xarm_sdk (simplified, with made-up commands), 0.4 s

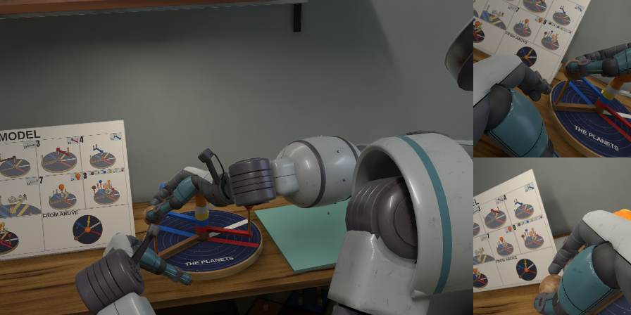R 548 526 153, 10 82 -56, 99 -13 -1, 19, tips 26 31 154, 23 84 155, 9 56 78. L 418 533 102, 48 -63 -61, -82 -57 -5, 119, tips 21 14 152, 30 -130 154, 6 -130 155. Base. Camera -573 572 757, 90 -18 -40, -20 -98 -2
right.set_servo_cartesian([548.4, 525.7, 153.2, -179.3, -55.9, 82.0])
right.set_gripper_position(136)
right.move_thumb(25.9, 30.6, 153.9)
right.move_index(23.2, 84.5, 155.3)
right.move_middle(9.0, 55.6, 78.4)
left.set_servo_cartesian([418.1, 533.3, 102.5, -175.0, -52.3, -59.4])
left.set_gripper_position(850)
left.move_thumb(21.4, 13.7, 151.9)
left.move_index(29.9, -129.6, 153.6)
left.move_middle(5.8, -130.1, 154.5)
base.move(0.0, 0.0, 0.0)

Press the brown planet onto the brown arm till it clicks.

right.set_servo_cartesian([513.1, 484.0, 212.6, -179.1, -55.8, 81.9])
right.set_gripper_position(195)
right.move_thumb(23.0, 24.0, 153.3)
right.move_index(21.7, 91.7, 154.8)
right.move_middle(9.0, 54.9, 85.7)
left.set_servo_cartesian([418.1, 533.4, 102.7, -175.0, -52.3, -59.4])
left.move_thumb(21.3, 13.5, 151.9)
left.move_middle(5.8, -130.3, 154.5)
base.move(0.1, 0.0, 0.0)
